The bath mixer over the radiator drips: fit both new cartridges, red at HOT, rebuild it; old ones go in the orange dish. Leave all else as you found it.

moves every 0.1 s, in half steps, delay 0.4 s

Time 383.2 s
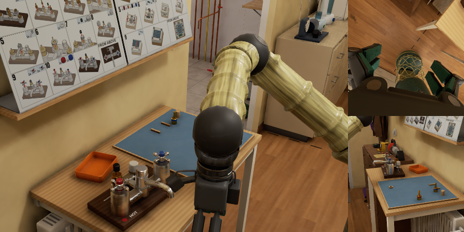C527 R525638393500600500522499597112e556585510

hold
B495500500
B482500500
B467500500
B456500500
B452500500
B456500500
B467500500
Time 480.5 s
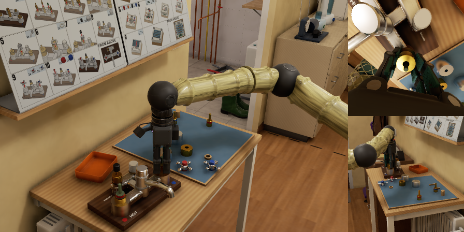C527 R498672501500600500494500600038e600625564

R501500497500594500500
R500500496500600500500
R499498498500602500500
R500498500500602500500
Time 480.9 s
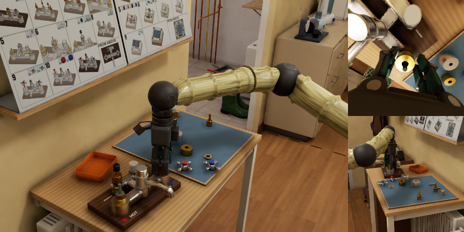C527 R498672501500600500520500598050e600624564

R502498499500604500500
R501498497500604500500
R499500498498604501500e503488497
R500500500498602501500
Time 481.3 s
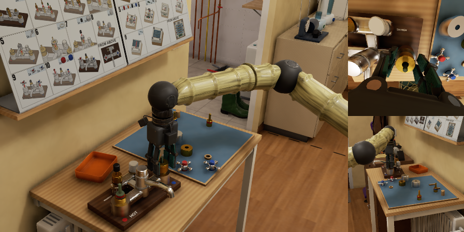C527 R498672501500600500582500557050e601621563

R500500500500602500500
R500498500500602500500
R501498497500604500500
R502498499500604500500
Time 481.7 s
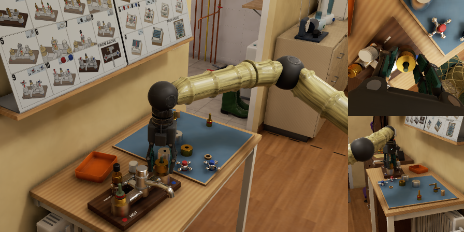C527 R498672501500600500598500482050e602617562

R499498498500602500500e501482493
R499498498500602500500
R500502500500602500500
R502500499500602500500
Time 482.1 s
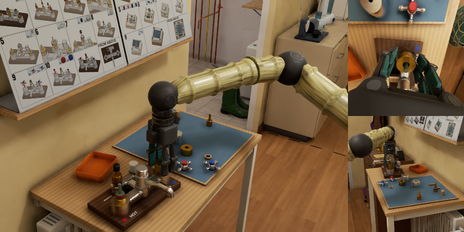C527 R498672501500600500557500418050e603612561

R501498497498604501500
R499498498500604500500
R500498500500604500500
R500498500500602500500e504478489
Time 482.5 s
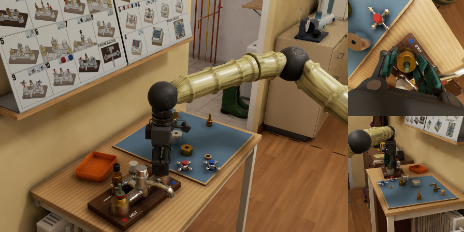C527 R498672501500600500483500402050e603608559

R501498497500602500500
R500500500500602500500
R499498498500602500500
R501498497500602500500
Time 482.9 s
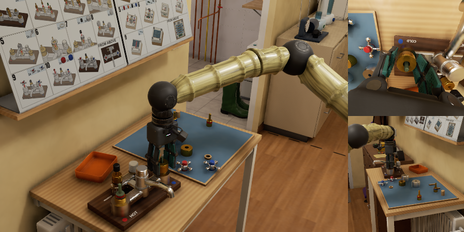C527 R498672501500600500418500443050e604601556

R500498500500596500500
R500500500500560500500
hold
R502500499500502500500
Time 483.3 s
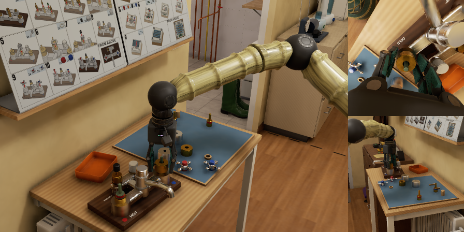C527 R498672501500600500401500517050e605596553

R500500500
R500498500500496500478
R499498498500476500500
R499496498500452500500
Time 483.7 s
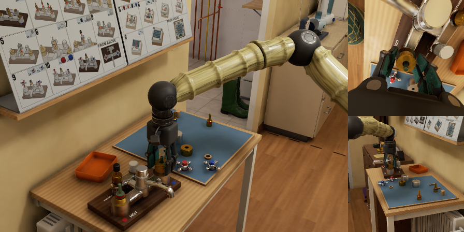C527 R498672501500600500414500551050e605591550

R500498500500426500500
R500498500500406500500
R500498500500400500500e497536523
R500498500501398502500
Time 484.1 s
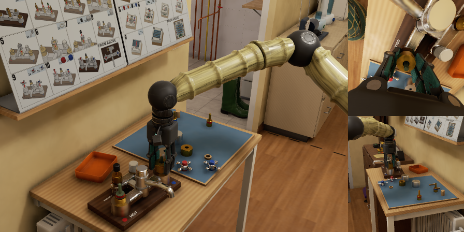C527 R498672501500600500408500540039e605592550

R500498500501396502500
R500498500500398500500
R500498500500398500500
R502498499501396502500
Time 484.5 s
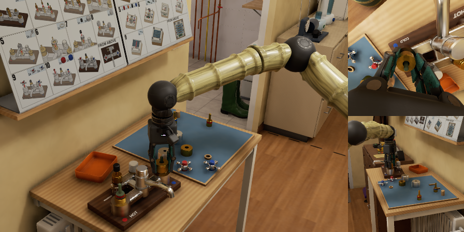C527 R498672501500600500404500472038e605598554

R502498499501396502500
R502498499500398500500
R503498501500398500500e498530514
R503498501501396502500
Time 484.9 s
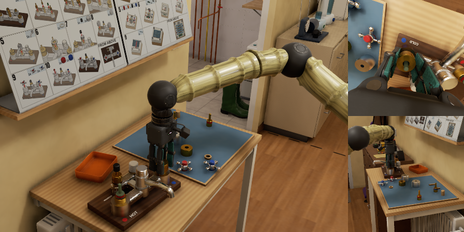C527 R498672501500600500452500412038e604604557

R501498502501396502500
R501498502500398500500
R501498502500398500500
R501498502501398502500
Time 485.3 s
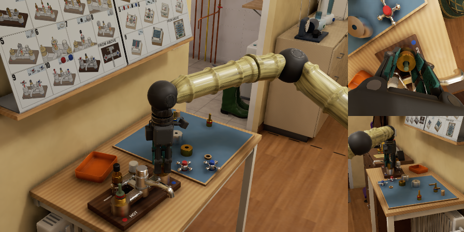C527 R498672501500600500528500404038e603609560

R501498502501398502500
R501498502501396502500e497524508
R501498502501396502500
R501498502501396502500
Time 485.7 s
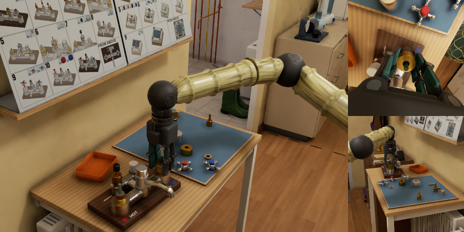C527 R498672501500600500587500452038e602614561

R501498502501398502500
R501498502501398502500
R501498502501398502500
R501498502500396500500e495520504
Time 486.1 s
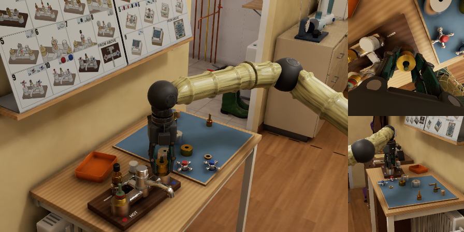C527 R498672500500600500596500528038e601619563

R501500502502396499500
R500502500502404499500
R500500500502440499500
R500500500500480500500
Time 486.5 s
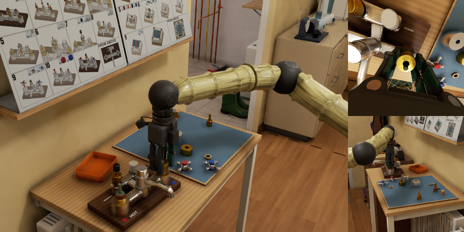C527 R498671501500600500548500587038e601622564

hold
hold
R500480500
R500456500
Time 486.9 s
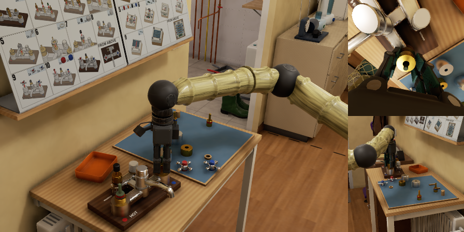C527 R498671501500600500494500600038e600625564

R503430501500510500500
R504418505502524499500
R518436529502550499500
R532468558500574500500e543488533
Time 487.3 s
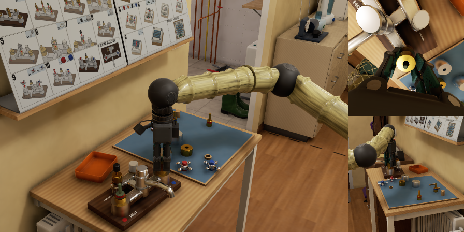C527 R498669501500600500494500600038e600624564

R541498576498584501500
R543518577500586500500
R542528573500588500500
R542530573500588500500
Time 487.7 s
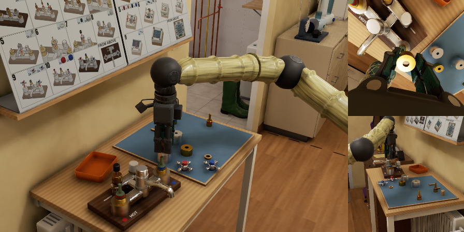C527 R501655505500600501522499598038e603617563

R543530577499586498500
R542532575499586498500
R542532573500588500500e559524539
R542530575500588500500e560522537
